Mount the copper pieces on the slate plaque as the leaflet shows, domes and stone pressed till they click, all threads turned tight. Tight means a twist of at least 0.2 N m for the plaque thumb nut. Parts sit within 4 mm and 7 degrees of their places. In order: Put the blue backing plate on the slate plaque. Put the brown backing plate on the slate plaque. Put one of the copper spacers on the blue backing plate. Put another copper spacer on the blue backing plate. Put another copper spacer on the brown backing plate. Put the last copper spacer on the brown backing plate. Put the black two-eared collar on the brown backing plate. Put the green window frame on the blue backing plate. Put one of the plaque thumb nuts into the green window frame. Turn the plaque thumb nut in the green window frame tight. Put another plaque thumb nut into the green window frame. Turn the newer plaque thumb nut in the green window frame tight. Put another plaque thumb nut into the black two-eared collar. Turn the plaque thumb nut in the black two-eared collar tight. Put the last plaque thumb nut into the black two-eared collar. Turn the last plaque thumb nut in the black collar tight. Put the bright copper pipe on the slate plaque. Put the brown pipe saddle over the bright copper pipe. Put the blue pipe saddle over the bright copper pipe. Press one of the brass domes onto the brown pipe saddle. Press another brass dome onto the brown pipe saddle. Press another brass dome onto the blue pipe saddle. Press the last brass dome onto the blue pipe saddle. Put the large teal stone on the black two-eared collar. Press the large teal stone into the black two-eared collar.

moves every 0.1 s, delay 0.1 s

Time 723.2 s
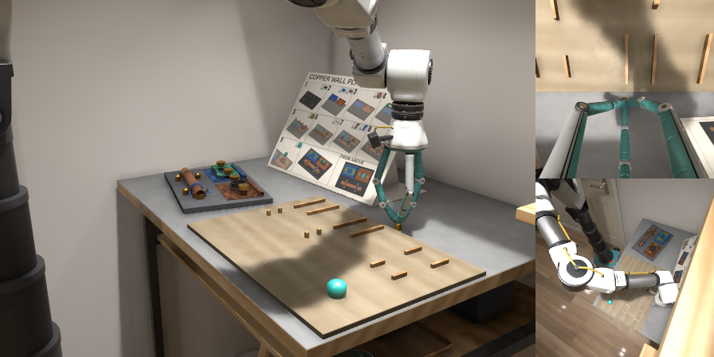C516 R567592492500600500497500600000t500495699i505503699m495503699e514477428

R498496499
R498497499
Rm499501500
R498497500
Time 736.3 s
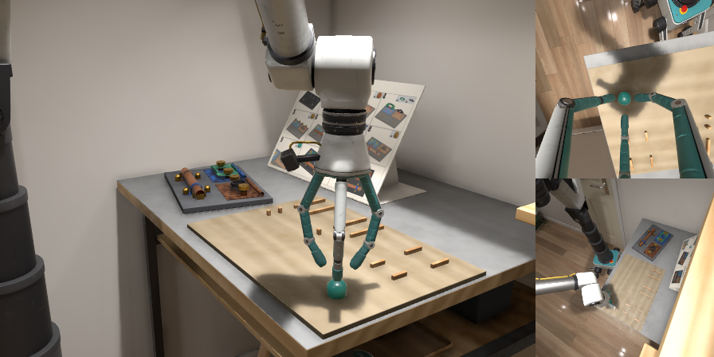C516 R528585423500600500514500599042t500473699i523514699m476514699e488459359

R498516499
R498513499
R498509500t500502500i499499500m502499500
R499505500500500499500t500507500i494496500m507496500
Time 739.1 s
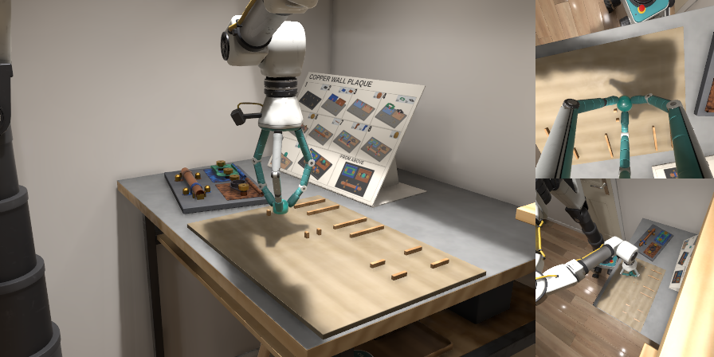C516 R505579484500600499516501599025t500481698i517509699m485510698e512470402

R472499573501501500500e511512570
R472498573i486492495m512492496e507509571
R472498573501501500500e503507571
R472499573t500511497i485492495m512491496
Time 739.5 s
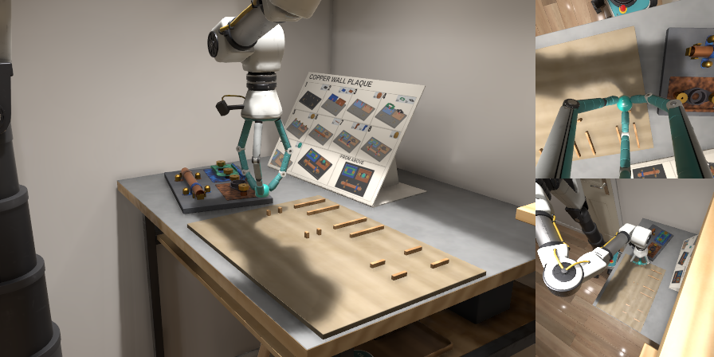C516 R496579509500600500517500598025t500480699i517509699m485509699e515474427

R472500573i485491494m513491495
R473501570500501500500t500512497i484490494m514491495
R475502564
R479505552
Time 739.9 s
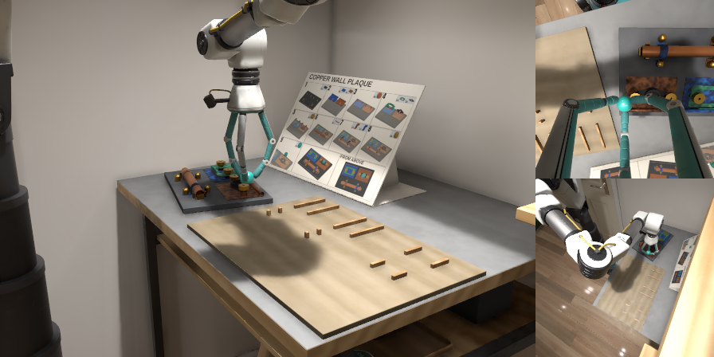C516 R488580531500600499518501598025t500481699i516509699m485509699e513476445

R485509535
R492510519
R496506508
hold
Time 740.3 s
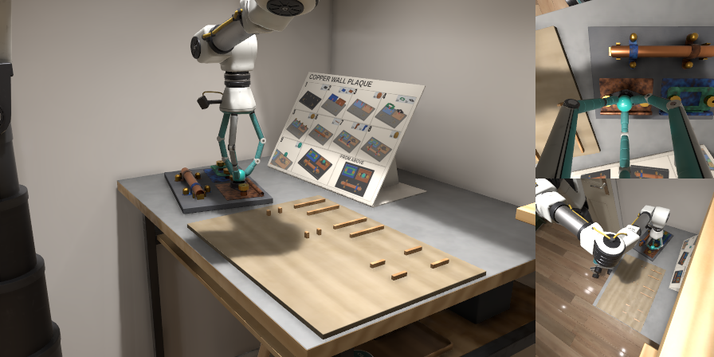C516 R483583543500600499519501598025t500481699i516509699m485509699e508481460

hold
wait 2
R499500500501500500500
R499501500e501498499
R498502500
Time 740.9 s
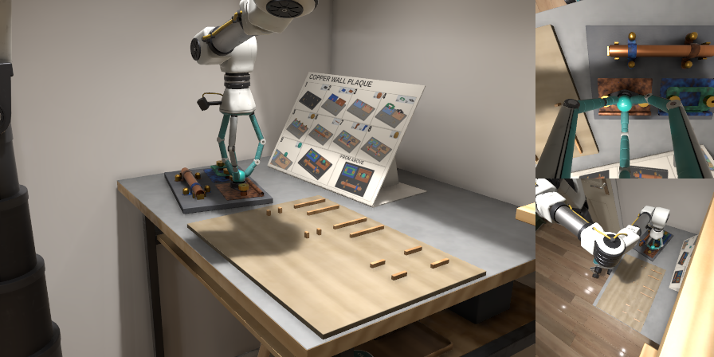C516 R483584543500600500519500598025t500481699i516509699m485509699e508481460

R498503500
R498504500
R499505500t500506498i492495497m507496497
R499505500t500501500i500500501m500500501
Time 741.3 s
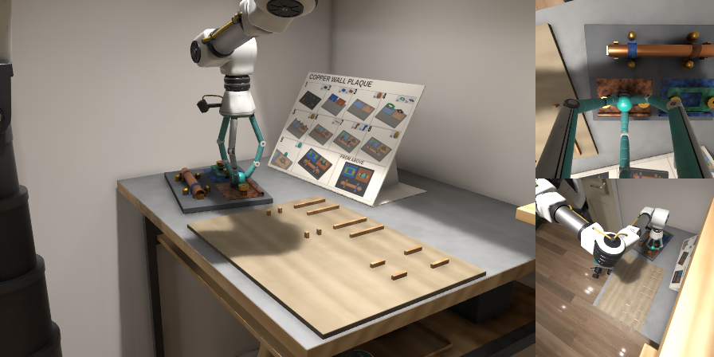C516 R483585543500600500519500598025t500481699i517509699m485509699e507481460

Rt500499500i501500500m499500500
Rt500498500i501501500m499501500
R499500500t500498499i502501499m498501499
Rt500498500
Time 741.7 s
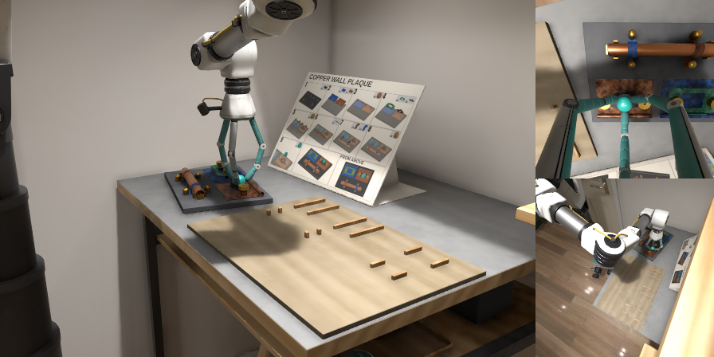C516 R483586543500600500519500598029t500479699i518510699m483510699e507481460

hold
Ri501501501m497501501
Rt500499501i502501501m497501501
hold
R498498500t500499500m499501500
R498494500
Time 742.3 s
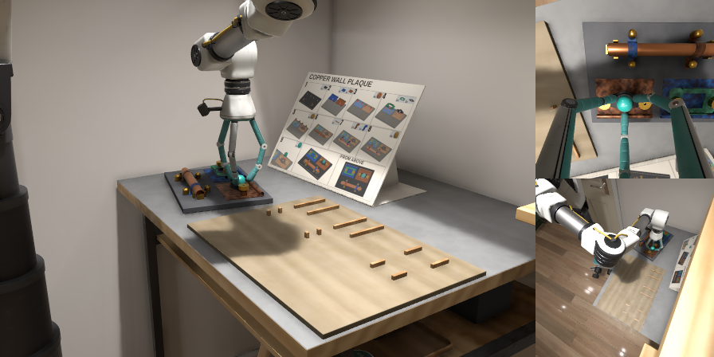C516 R483587543500600501519500598036t500476700i521512699m479512699e507482460

R498490500t500503500i498499500m502499500
R498488500t500509500i493496500m507496500
R498488500t500511500i490494500m510494500
R498490500t500510500i490494500m510494500
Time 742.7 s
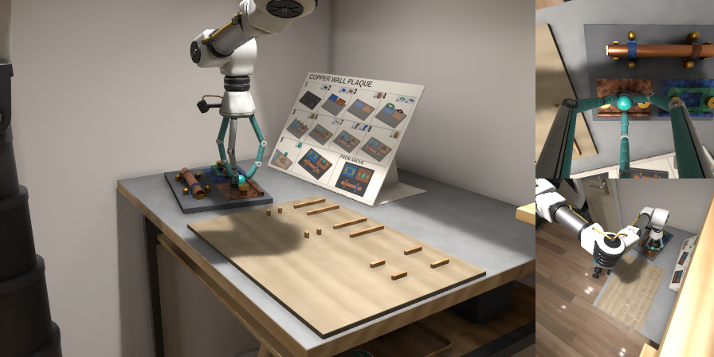C516 R483584543500600501519499598026t500482699i517510699m483510699e508480460

R498492500499500500500t500504499i495497499m505497499
R499494499t500501500i499499500m501500500
R499496500t500502499i497499499m503499499
Rt500508498i490494497m510494497
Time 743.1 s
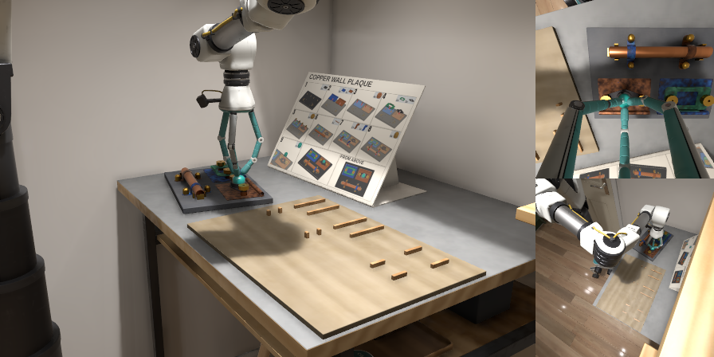C516 R483582543500600500519500598011t500488699i510506699m490506699e508479460

Rt500499500i499500500m500499500
Rt500504499i494496498m506496498
R498500500t500497502i504502502m497502502
R498501500
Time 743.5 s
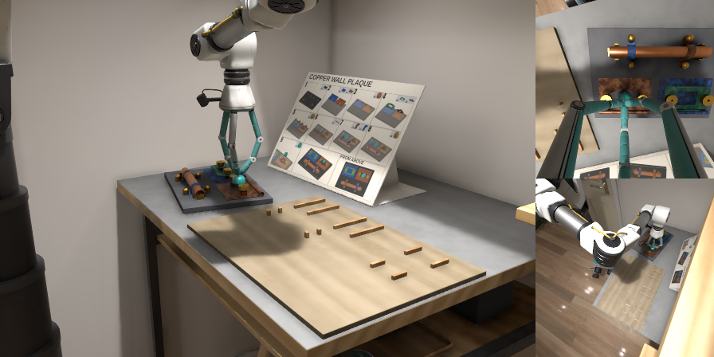C516 R483582543500600500519500598001t500492698i505503698m494503698e508479460

R498503500
R499503500
R499504500m499501500
R499505499
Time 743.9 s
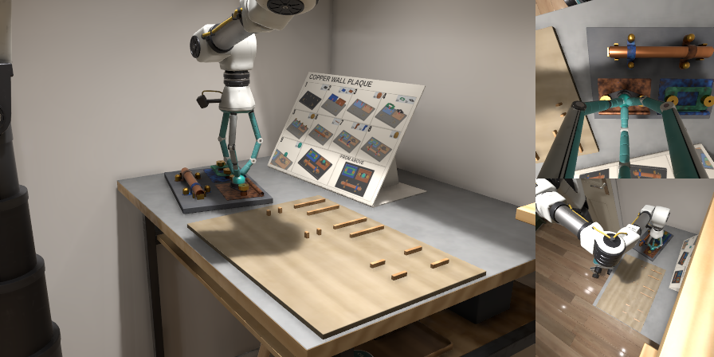C516 R483583543500600500519500598007t500489700i509505700m492504699e508480460

R498506499
R498508499i500501500
R498510499m498502501
hold
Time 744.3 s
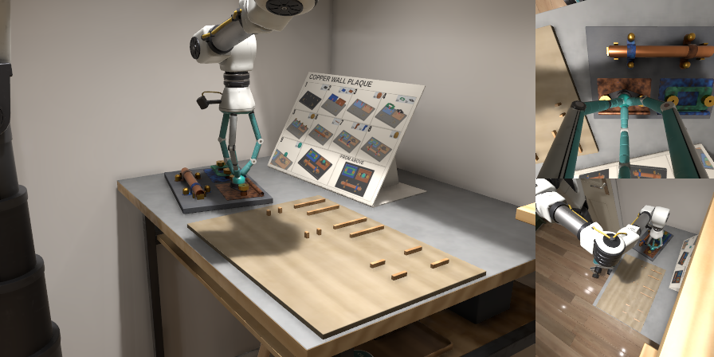C516 R483583543500600500518500598007t500489699i509505699m492504699e508480460

R499509499t500501500
R499505499m498503502
R499502499i499500500m499502501
R498498499t500505499i494497498m505498499
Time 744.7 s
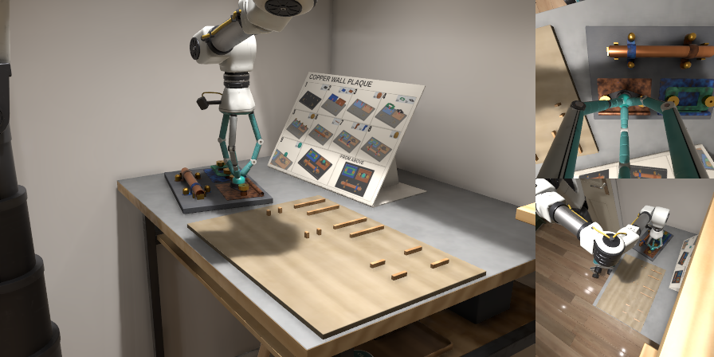C516 R483583543500600500518500598007t500489699i509505699m492504698e508480460

R498496499t500506498i492496497m507496498
R498495500t500501498i497499498m502499498
R498494500t500488501i510506501m490506501
Rt500482502i517510502m483510502
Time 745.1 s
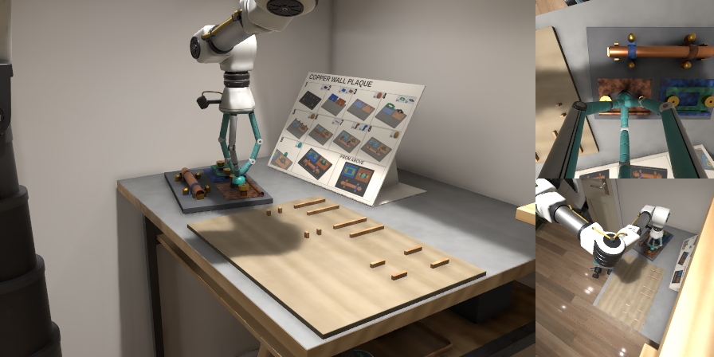C516 R483582543500600500518500598001t500492698i506503697m494503698e508480460

Rt500484502i516509502
hold
Rm497502500
R499500500
